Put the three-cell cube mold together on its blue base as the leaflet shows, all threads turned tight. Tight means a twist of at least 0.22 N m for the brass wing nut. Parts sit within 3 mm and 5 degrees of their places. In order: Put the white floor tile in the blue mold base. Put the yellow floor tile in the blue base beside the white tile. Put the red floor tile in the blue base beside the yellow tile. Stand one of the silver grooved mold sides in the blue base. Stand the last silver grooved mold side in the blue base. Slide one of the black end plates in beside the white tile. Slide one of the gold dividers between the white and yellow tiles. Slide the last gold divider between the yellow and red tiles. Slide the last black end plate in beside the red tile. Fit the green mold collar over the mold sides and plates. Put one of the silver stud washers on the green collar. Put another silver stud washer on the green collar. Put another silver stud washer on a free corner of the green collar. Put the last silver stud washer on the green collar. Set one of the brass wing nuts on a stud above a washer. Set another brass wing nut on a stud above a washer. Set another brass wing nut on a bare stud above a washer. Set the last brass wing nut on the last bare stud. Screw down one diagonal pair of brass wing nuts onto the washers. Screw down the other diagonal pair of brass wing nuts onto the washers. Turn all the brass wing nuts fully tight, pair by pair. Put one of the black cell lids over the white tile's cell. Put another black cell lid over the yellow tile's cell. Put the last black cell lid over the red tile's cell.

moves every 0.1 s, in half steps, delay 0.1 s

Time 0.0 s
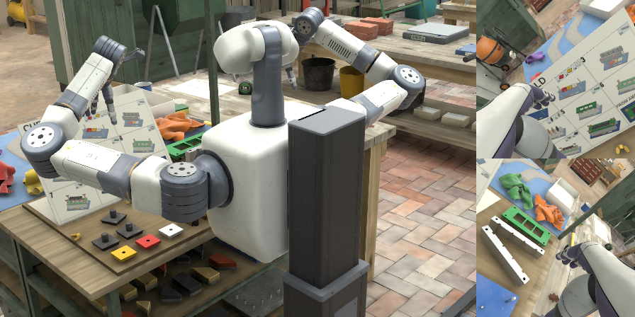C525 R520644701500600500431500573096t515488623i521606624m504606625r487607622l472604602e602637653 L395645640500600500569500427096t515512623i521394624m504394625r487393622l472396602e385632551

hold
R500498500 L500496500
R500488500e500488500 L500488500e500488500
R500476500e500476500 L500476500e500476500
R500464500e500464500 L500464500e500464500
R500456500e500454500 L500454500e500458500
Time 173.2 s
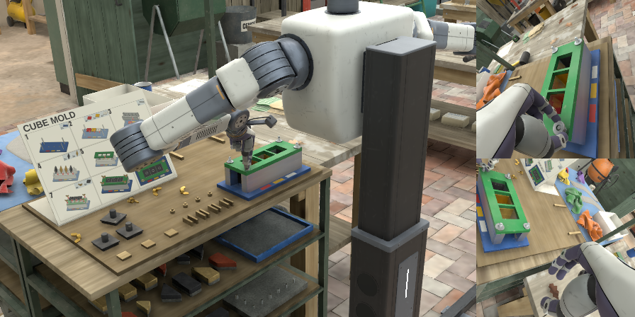C525 R562667720500600500400500509034t515522625i524571625m506572625r490540566l478539560e657612681 L493689648500600503480503402007t516469624i515438625m507456563r490458556l478458551e432637562

L500512500
hold
L500504500
hold
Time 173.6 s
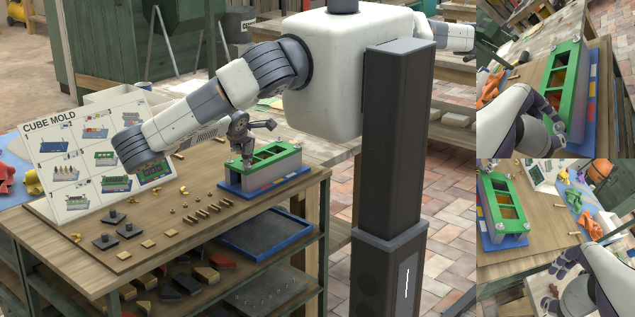C525 R562667720500600500400500509034t515522625i524571625m506572625r490540566l478539560e657612681 L494691648500600503480503402007t516469624i515438625m507456563r490458556l478458551e432637562

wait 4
L500502498
hold
hold
Lt500495499i501506498
Lt500501500i500501500
Lt500502500i500498500
Lt500504500i500496500
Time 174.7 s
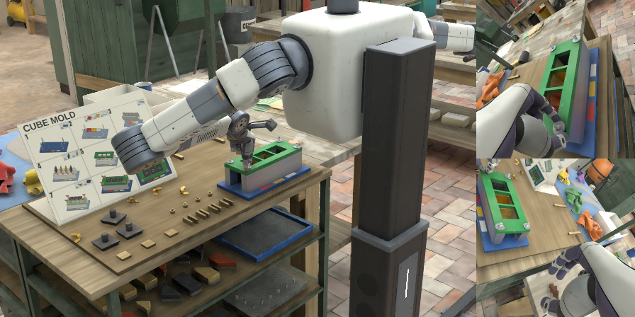C525 R562667720500600500400500509034t515522625i524571625m506572625r490540566l478539560e657612681 L494691648500600503480503402008t515469624i515437625m507456563r490458556l478458551e432637561

Lt500507500i500492500m500500502r500501502l500501501
Lt500506500i500492500m500503504r500500504l501502505
Li500492500m499500506r500501503l500501503
Lm499500506r500501506l501501505
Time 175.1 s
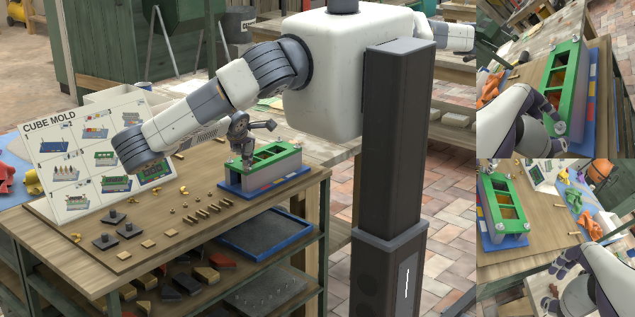C525 R562667720500600500400500509034t515522625i524571625m506572625r490540566l478539560e657612681 L494691648500600503480503402017t515476624i515431625m507456565r490459558l478459553e432637561

L500500502i499497500m500499506l501501504
Lm500500505r500501505
L496490502500502500500r500500502l500500502
L490472503500504500500i499500500r500500501l500500501
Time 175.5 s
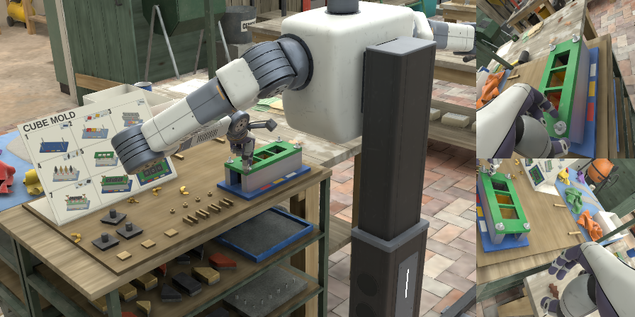C525 R562667720500600500400500509034t515522625i524571625m506572625r490540566l478539560e657612681 L494691648500600503480503402020t515477624i515427625m506457573r490460565l479461558e432638561

L465472506498518500500i500502500r500500501
L426492514498540502500i501503500
L397510519498554500500
L393516520498554500500i500502500
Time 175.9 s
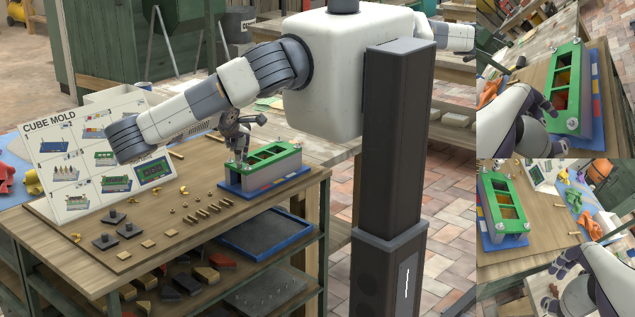C525 R562667720500600500400500509034t515522625i524571625m506572625r490540566l478539560e657612681 L487687649500600502467501406020t515477624i515428625m506457574r490460566l479461559e428629561

L401516521500548500500
L407518520500546500500
L409518518498548500500
L407520518498550500500
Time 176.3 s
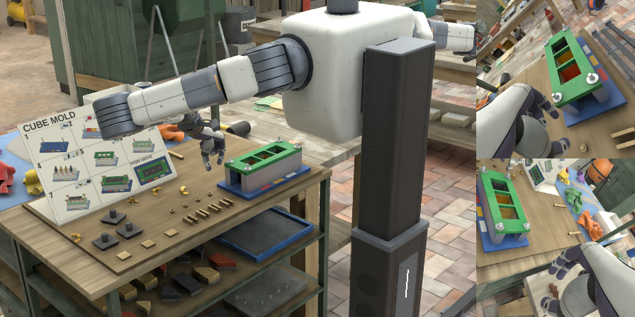C525 R562667720500600500400500509034t515522625i524571625m506572625r490540566l478539560e657612681 L466691653500600501437501422019t515477624i515429625m506457574r490460566l479461559e424618562

L403530518500554500500
L407542518500552500500
L438550511500536500500
L471550507500518502500
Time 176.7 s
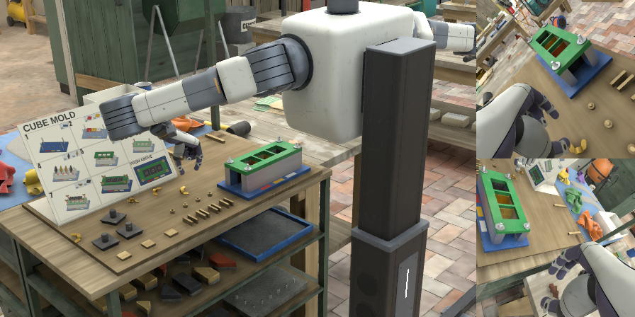C525 R562667720500600500400500509034t515522625i524571625m506572625r490540566l478539560e657612681 L447697657501600500414500449019t515477624i515429625m506457574r490460566l479461559e426622571

L492534501
hold
hold
hold
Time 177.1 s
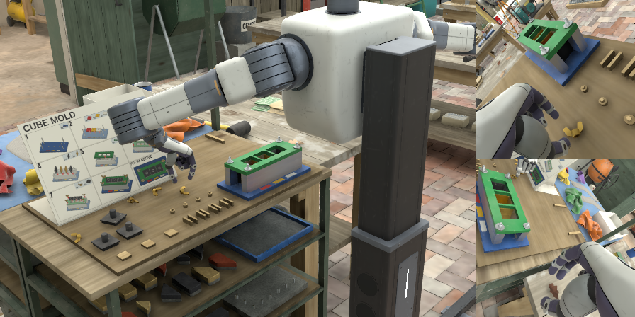C525 R562667720500600500400500509034t515522625i524571625m506572625r490540566l478539560e657612681 L444703658500600500410500456019t515477624i515429625m506457574r490460566l479461559e428626576

hold
L500500498t500496500i500504500
L500500496
Lt500496500i500504500
Lt499500500i500501500
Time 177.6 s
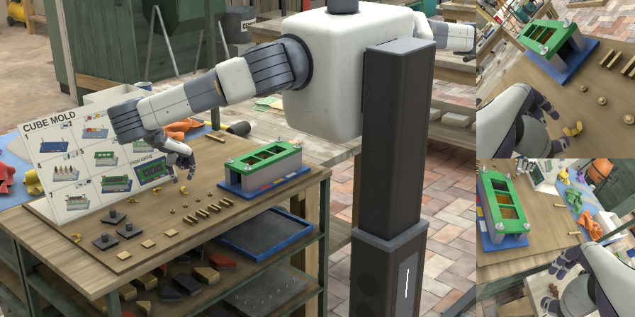C525 R562667720500600500400500509034t515522625i524571625m506572625r490540566l478539560e657612681 L444703658500600500410500456015t515474624i515432625m506457574r490460566l479461559e428626575

Lt500496499i500505499m500500499r500500499
Lt500498500i500502500m500500501r499500500
Lt500497500i500503500m500499500
Lt501494499i501506499m500500498r500499498l500500498
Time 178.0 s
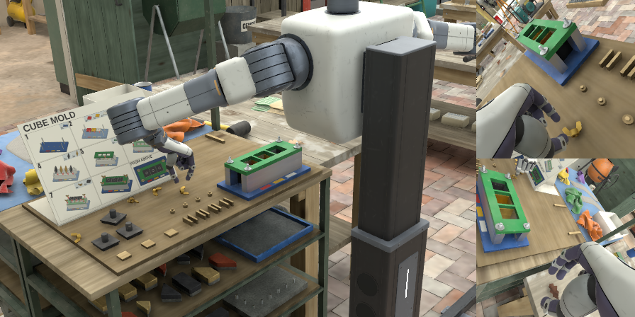C525 R562667720500600500400500509034t515522625i524571625m506572625r490540566l478539560e657612681 L444703657500600500410500456010t515471624i515435625m506457574r490460566l479461559e428626575

L506504499t500499500i500502500m499500500r501500500l500500501
L516510498t499502501i499498501m500500501r500500501
L521518496i499496501r500500501
L516522498e504508504
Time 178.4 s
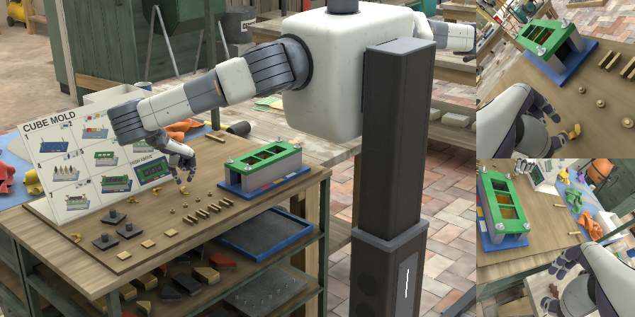C525 R562667720500600500400500509034t515522625i524571625m506572625r490540566l478539560e657612681 L446705657500600500410500456009t515470624i515436626m506456574r490460566l478461560e428626575

L508520501e503506506
L502518500e503506506
L500514500e504506502
Le502504502
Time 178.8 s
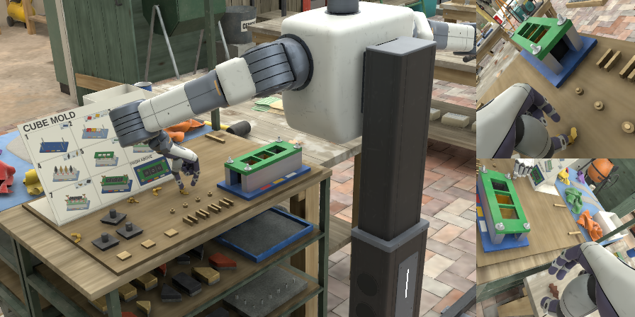C525 R562667720500600500400500509034t515522625i524571625m506572625r490540566l478539560e657612681 L447708657500600500410500456011t515471625i515435626m506456574r490460566l478461560e429628576

L498508498500502498500
L492508497
L489510495
L487510492
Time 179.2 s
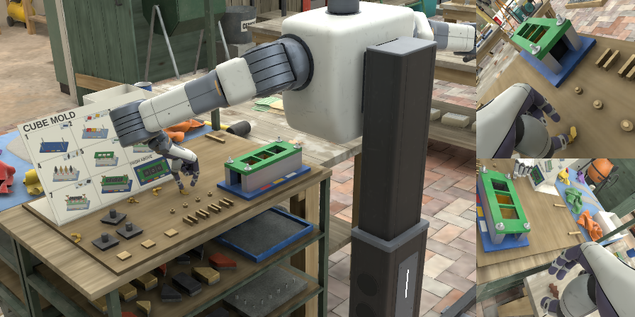C525 R562667720500600500400500509034t515522625i524571625m506572625r490540566l478539560e657612681 L447708657500600500410500456010t516470624i515435626m506456574r490460566l478461560e429628576

L487512491t499502500
L487512492
L489510495
L492506495
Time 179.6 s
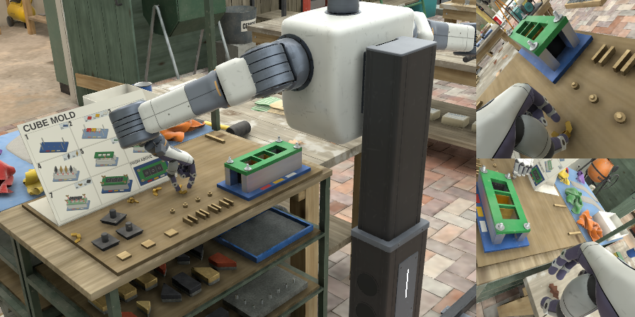C525 R562667720500600500400500509034t515522625i524571625m506572625r490540566l478539560e657612681 L444709655500600500410500456011t515471624i515435626m506456574r490460566l478461560e429628575

L496496496
L498478498
L492468503500486500500
L481472506500464500500
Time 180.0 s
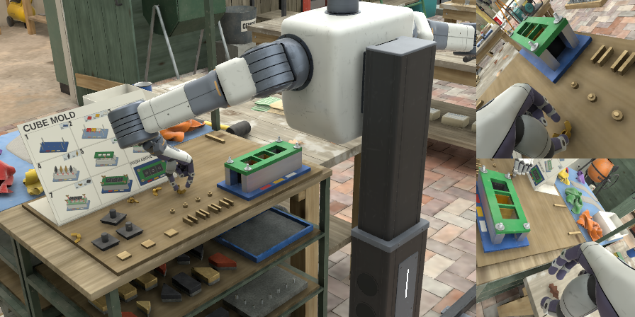C525 R562667720500600500400500509034t515522625i524571625m506572625r490540566l478539560e657612681 L443707655500600500410500456011t515472624i515435626m506456574r490460566l478461560e429628574

L475484505500452500500e488482464
L477494506500456500500e491486471
L485498504502470500500e494490481
hold
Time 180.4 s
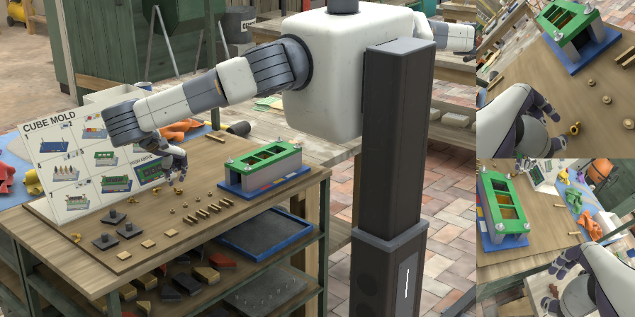C525 R562667720500600500400500509034t515522625i524571625m506572625r490540566l478539560e657612681 L439704656500600500427500432011t515472624i515435626m506456574r490460566l478461560e427624568

L500500502500496500500
L500500500
hold
L498500498500498500500
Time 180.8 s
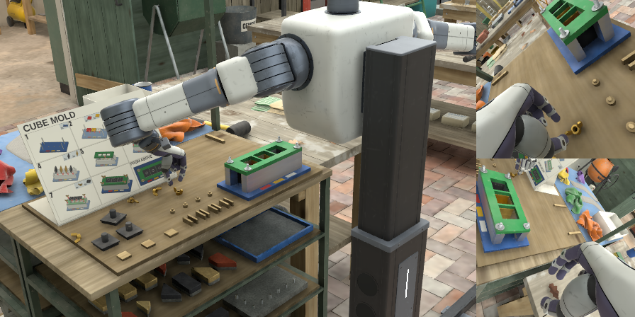C525 R562667720500600500400500509034t515522625i524571625m506572625r490540566l478539560e657612681 L439704656500600500429500429011t515472624i515435626m506456574r490460566l478461560e426624567

L498504498500488500500
L496508496500480500500
L496518496500482502500
L496524498500490502500
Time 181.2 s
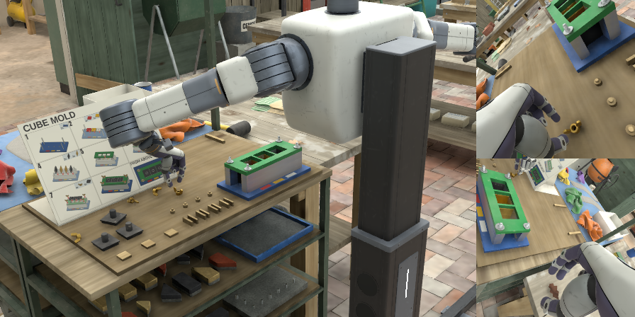C525 R562667720500600500400500509034t515522625i524571625m506572625r490540566l478539560e657612681 L438705656500600500436500423011t515472624i515435626m506456574r490460566l478461560e426624566

L500528500
L500524500
hold
L500504500
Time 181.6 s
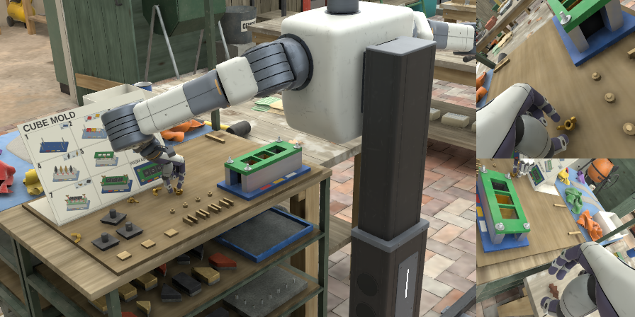C525 R562667721500600500400500509034t515522625i524571625m506572625r490540566l478539560e657612681 L438710655499600500438499422011t515472624i515435626m506456574r490460566l478461560e427626566

L500500500
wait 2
Lt500495500i500506500
hold
Lt500495500i501506500
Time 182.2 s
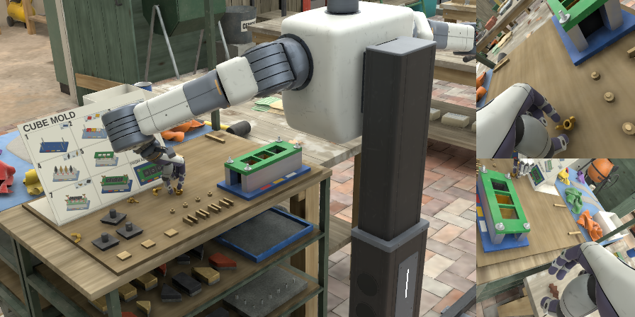C525 R562667720500600500400500509034t515522625i524571625m506572625r490540566l478539560e657612681 L438710655499600500438500422010t515471624i515436626m506456574r490460566l478461560e427626566

Lt500496500i501506500
Lt500496500i501506500
Lt500496500i501506500
Lt500496500i501505499
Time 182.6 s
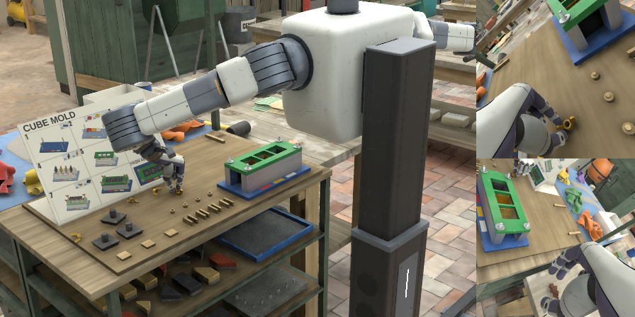C525 R562667720500600500400500509034t515522625i524571625m506572625r490540566l478539560e657612681 L438710655499600500438500422000t515465624i516444626m506456574r490460566l478461560e427626566

Lt500496500i500504499
Lt500498499i500504499
Lt501494498i501507498m500500498r500500499l501500498
L500488500t501493497i502509497m500500497r500500497
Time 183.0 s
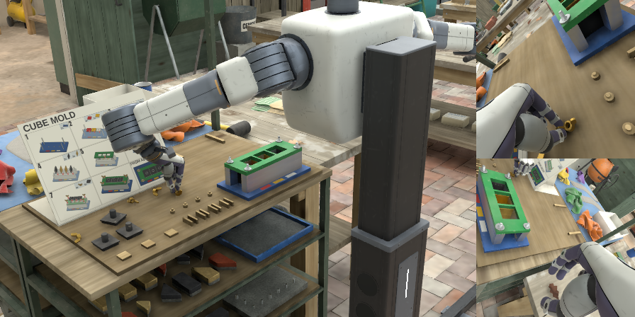C525 R562667720500600500400500509034t515522625i524571625m506572625r490540566l478539560e657612681 L438710655499600500438500422000t515462625i516447626m506456574r490460566l478461560e427626566

L500466502t501492498i502509497m500500497l501500497
L515440510500496500500i501508497m500500497r500500497
L540418523500492500500m500500497r500500497l500500498e484454500
L570420540500488498500m500500497r500500497l500500498e486452521
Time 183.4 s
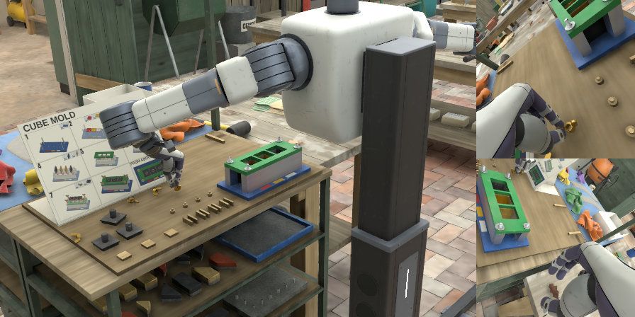C525 R562667720500600500400500509034t515522625i524571625m506572625r490540566l478539560e657612681 L438704656499600500438500421000t515462624i517448626m506456571r490460563l479461557e426623565

L594442557500484498500
L612464565500482500500m500500497r500499497l500499498
L615470569500480500500
L615470569500478500500
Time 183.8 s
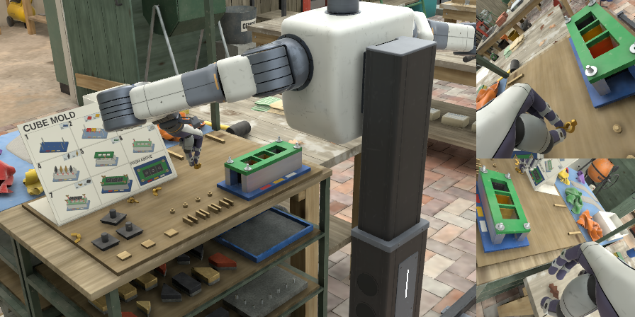C525 R562667720500600500400500509034t515522625i524571625m506572625r490540566l478539560e657612681 L455692666499600500446500416000t515462624i517448626m506456567r490460560l479460555e424616572

L615472567500478498500m500499498r499499499l500499498
L617470569500478498500e534508592
L615470569500478498500e542512593
L615470569500478500500
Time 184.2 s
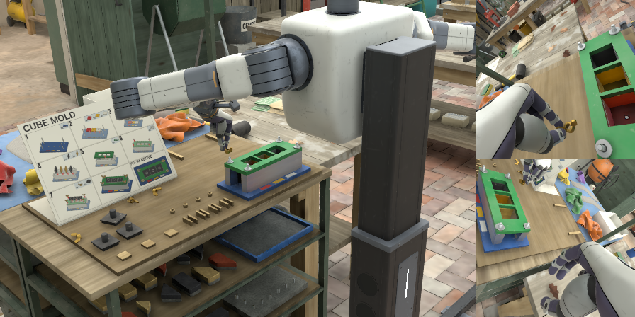C525 R562667720500600500400500509034t515522625i524571625m506572625r490540566l478539560e657612681 L479686679500600500459500409000t515462624i517448626m506455565r490458558l478459552e429616589

L613472567500478500500
L613472567500480500500
L613472567500480500500e576508593
L595484555500484500500
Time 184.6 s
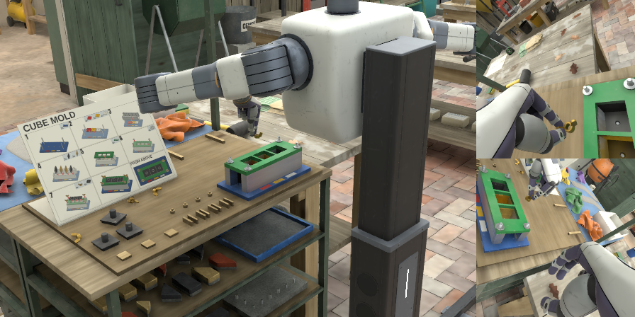C525 R562667720500600500400500509034t515522625i524571625m506572625r490540566l478539560e657612681 L501680693500600500473500404000t515462624i517448626m506455564r490458558l478459552e441620608

L562506537502488500500
L528520517
L509514505
hold
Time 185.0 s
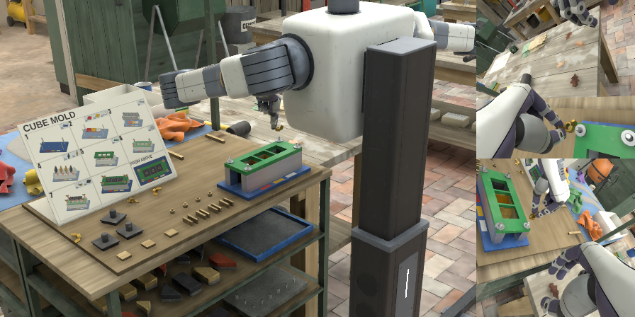C525 R562668721500600500400500509034t515522625i524571625m506572625r490540566l478539560e657612681 L516680701500600500481500402000t515462624i517448626m506455564r490458558l478459552e452622619

hold
hold
hold
L498502498505500494500
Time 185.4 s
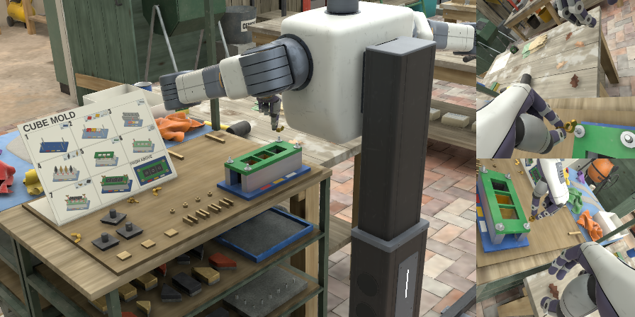C525 R562667720500600500400500509034t515522625i524571625m506572625r490540566l478539560e657612681 L516680702500600500481500402000t515462624i517448626m506455564r490458558l478459552e452622619

L498504496507498489500
L498506496507498491500
L500508498
L500510500
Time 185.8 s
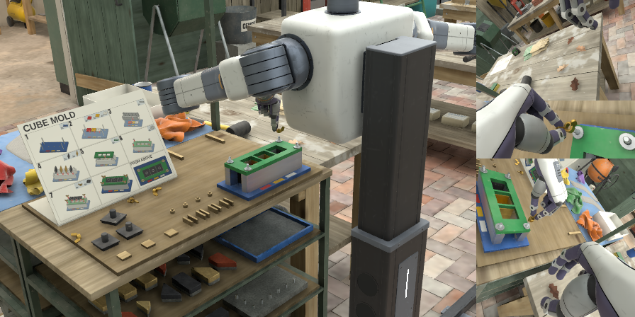C525 R562667720500600500400500509034t515522625i524571625m506572625r490540566l478539560e657612681 L516681701505600504482505402000t515462624i517448626m506455564r490458558l478459552e451625616

L500512502
L500510502
L500510500
L500508498
